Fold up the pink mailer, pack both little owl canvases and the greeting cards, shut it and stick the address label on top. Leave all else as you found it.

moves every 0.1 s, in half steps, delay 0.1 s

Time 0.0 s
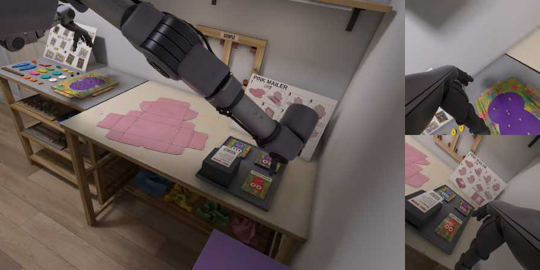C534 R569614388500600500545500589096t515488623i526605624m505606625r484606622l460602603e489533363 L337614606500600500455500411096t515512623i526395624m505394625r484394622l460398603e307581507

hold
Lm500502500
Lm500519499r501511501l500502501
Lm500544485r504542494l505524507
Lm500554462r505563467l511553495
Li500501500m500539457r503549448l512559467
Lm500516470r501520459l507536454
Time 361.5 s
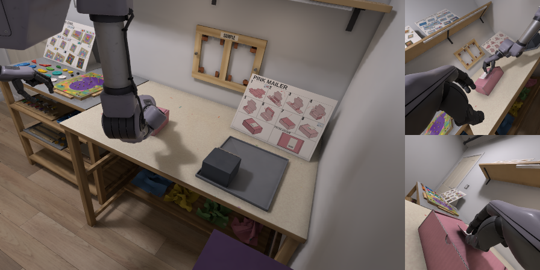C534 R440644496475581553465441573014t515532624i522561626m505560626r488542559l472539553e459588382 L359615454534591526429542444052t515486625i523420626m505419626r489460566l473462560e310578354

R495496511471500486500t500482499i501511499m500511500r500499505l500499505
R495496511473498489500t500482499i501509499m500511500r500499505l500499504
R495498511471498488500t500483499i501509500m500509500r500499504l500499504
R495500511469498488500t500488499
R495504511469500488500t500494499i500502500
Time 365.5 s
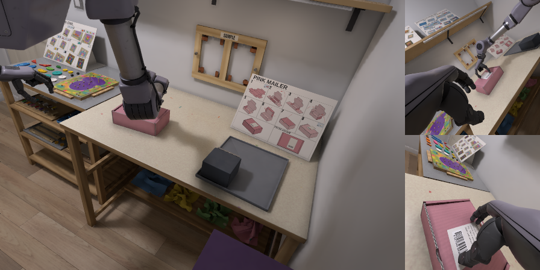C534 R440648506498600504473496596076t515501624i525592625m505592625r489540566l473538560e464585404 L359615454534591526429542444052t515486625i523420626m505419626r489460566l473462560e310578354

Rt500502501
Rt500504501
Rm500503501
Rt501506501
R501514492t501504501i500502500m500506502
R501500492t501501501i500505500m500511501
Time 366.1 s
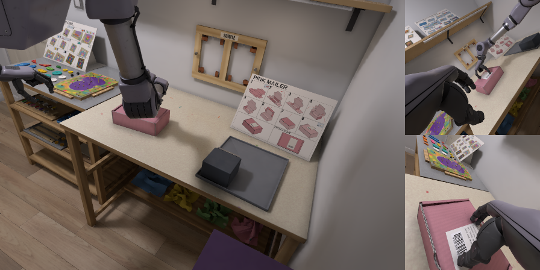C534 R440648507499600504473496596077t515499624i525592625m505590625r489540566l473538560e464585405 L359615454534591526429542444052t515486625i523420626m505419626r489460566l473462560e310578354

R501480490502498500500t501496501i501508500m500516501
R496452481504494502500t500490499i501510499m500520499
R494430469505488505500t500490498i501508499m500510499
R489434446509478507500m500501500
R483442425515470510500i500502500
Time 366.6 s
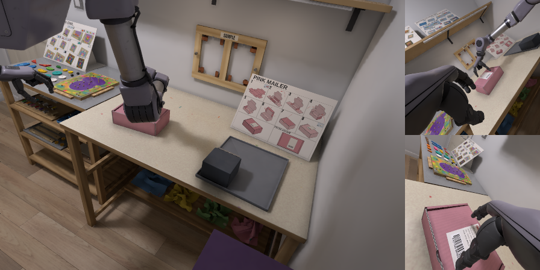C534 R439637502496600507468492594096t515490624i526605624m505610625r489540566l473538560e468586396 L359615454534591526429542444052t515486625i523420626m505419626r489460566l473462560e310578354

R481456413515466512500m500497500
R481462413515464512500
R480464417517464512500
R481462413517464512500
R481464413515466512500
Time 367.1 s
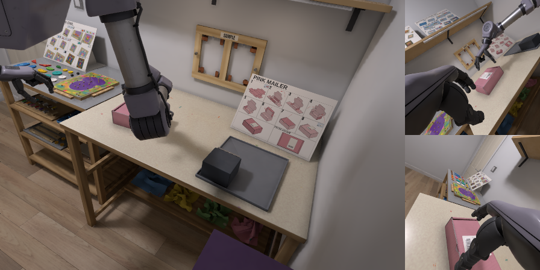C534 R433624478482596519440474576096t515488623i526606624m505606625r489540566l473538560e477584375 L359615454534591526429542444052t515486625i523420626m505419626r489460566l473462560e310578354

R482464417515466512500
R483468425513470512500
R484472434513472512500
R487478446509478509500
R491484461507482507500
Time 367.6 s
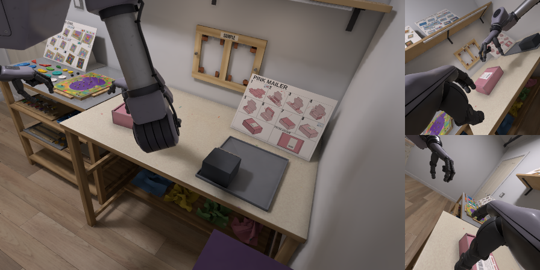C534 R428617461468592524427460556096t515488623i526606624m505606625r489540566l473538560e482579361 L359615454534591526429542444052t515486625i523420626m505419626r489460566l473462560e310578354

R495490477
hold
R500500500
hold
hold
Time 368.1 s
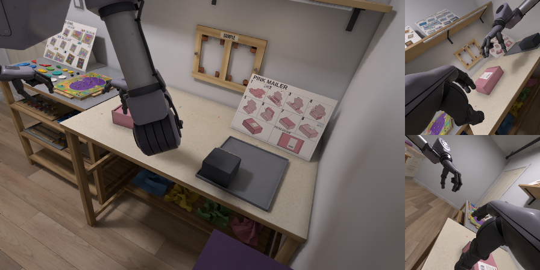C534 R427615457465591524425458551096t515488623i526606624m505606625r489540566l473538560e483578359 L359615454534591526429542444052t515486625i523420626m505419626r489460566l473462560e310578354

hold
hold
hold
hold
hold
